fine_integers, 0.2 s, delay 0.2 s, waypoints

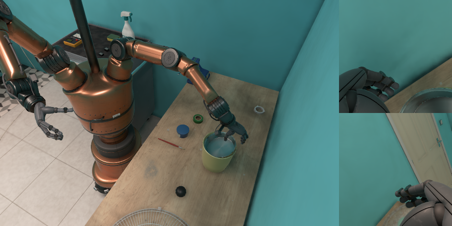R 542 -102 491, 35 90 -24, 92 -38 -7, 81, tips 13 -10 103, 18 89 104, 3 90 105, -11 90 102. L 620 547 214, -1 -1 -100, -46 -89 2, 62, tips 13 -2 105, 17 -76 106, 3 -76 105, -10 -75 102. Camera 1104 76 1054, -65 21 -73, 31 95 0
54237,-10195,49142,-17154,-10840,-12717,8060,1251,-1033,10330,1776,8897,10428,329,8961,10529,-1056,8988,10219,61961,54689,21445,30402,-7333,-183,6154,1266,-198,10485,1737,-7630,10553,344,-7593,10528,-1048,-7487,10220

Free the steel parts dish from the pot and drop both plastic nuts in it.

54195,-10224,49160,-17151,-10844,-12721,8060,1251,-1032,10330,1776,8897,10428,329,8961,10529,-1056,8988,10219,62359,55145,20461,30357,-7513,-187,5016,1265,-653,10469,1733,-7008,10559,347,-6766,10530,-1046,-6792,10220
